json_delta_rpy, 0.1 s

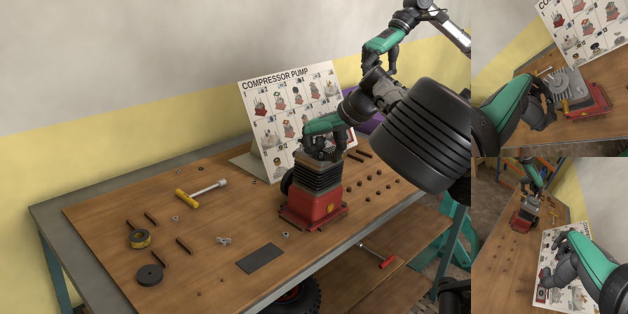R 412 -348 286, 1 0 -100, 65 76 0, 26, tips 16 18 107, 16 76 108, 6 43 74, -10 41 66, -21 39 60. L 475 -16 179, 2 0 -100, -98 21 -2, 5, tips 17 -32 107, 19 -59 108, 6 -45 63, -10 -43 56, -22 -41 51. Base. Camera 316 754 578, 38 -80 -46, -90 -43 1

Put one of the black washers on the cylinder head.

{"left": {"grip": 0.06, "thumb": {"thumb_x": 0.0, "thumb_y": 2.0, "thumb_z": 1.0}, "index": {"index_x": 0.1, "index_y": -2.0, "index_z": 1.0}}}
